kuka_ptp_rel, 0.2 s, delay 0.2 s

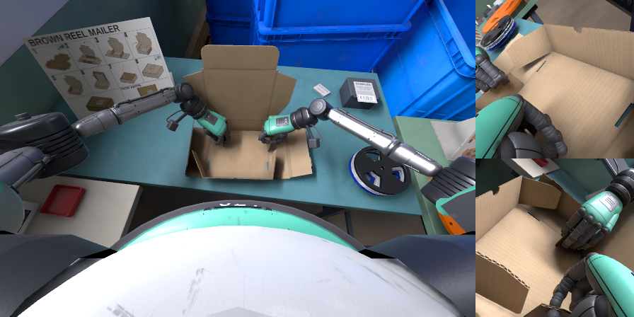R joints 34 42 -58 83 96 -52 -72, 420 -112 43, 1 14 -99, 9 99 14, 0, tips 17 34 107, 20 48 107, 6 45 63, -10 43 56, -22 42 51. L joints 53 29 -79 66 102 -64 -89, 432 81 32, 0 1 -100, 36 93 1, 0, tips 12 -57 118, 21 -46 121, 1 -65 127, -12 -56 121, -27 -55 109. Torso joints 389. Base. Head 0 63. Camera 68 0 627, 44 0 -90, 0 -100 0

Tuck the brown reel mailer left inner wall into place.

R: PTP_REL {A1 0.01, A2 -0.28, A3 -0.04, A4 -0.39, A5 -0.03, A6 0.02, A7 -0.17}
R: SET_index({index_x 0.0, index_y 1.2, index_z 1.8})
L: PTP_REL {A1 0.44, A2 1.39, A3 0.19, A4 2.65, A5 -0.25, A6 -0.34, A7 1.63}
L: GRIP(12.1)
L: SET_thumb({thumb_x -0.3, thumb_y 20.5, thumb_z 3.4})
L: SET_index({index_x 1.8, index_y -11.8, index_z 2.3})
L: SET_middle({middle_x 0.3, middle_y -8.2, middle_z -1.4})
L: SET_ring({ring_x 0.0, ring_y -9.6, ring_z 0.0})
L: SET_little({little_x 0.1, little_y -8.7, little_z 0.0})
